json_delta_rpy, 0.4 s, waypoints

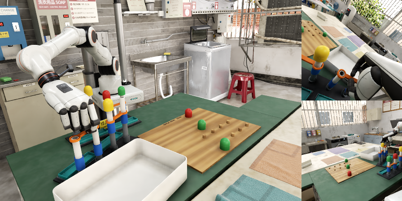R 746 -335 979, 6 7 -100, 89 44 9, 0, tips 25 52 154, 26 81 157, 9 63 90, -14 60 80, -31 59 73. Base. Camera 1417 -451 1317, -82 46 -34, 50 86 -6

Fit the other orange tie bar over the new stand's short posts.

{"arm": {"position": {"x": 0.2, "y": 0.0, "z": -11.3}, "rotation": {"roll": -0.1, "pitch": -0.1, "yaw": 0.1}, "thumb": {"thumb_x": 0.4, "thumb_y": 7.4, "thumb_z": -3.2}, "index": {"index_x": 1.0, "index_y": -8.1, "index_z": -4.2}, "middle": {"middle_x": 0.0, "middle_y": 0.0, "middle_z": -0.1}, "ring": {"ring_x": 0.1, "ring_y": -0.3, "ring_z": -0.1}, "little": {"little_x": 0.6, "little_y": 0.0, "little_z": 0.1}}, "base": {"forward": -0.1, "left": 0.2, "turn_left": 0.0}}
